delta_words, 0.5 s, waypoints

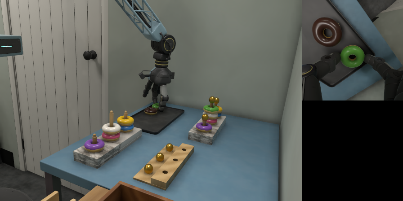R 50 337 1089, -2 100 4, -32 -4 95, 50, tips 0 -38 175, 30 119 162, 0 35 178, -30 119 162. Camera 367, 1 28 96, 100 -5 0

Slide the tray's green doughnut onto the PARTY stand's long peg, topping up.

R left 10 up 41 near 25 cw 1 close 16t500503500i500492506m500495499r500489506
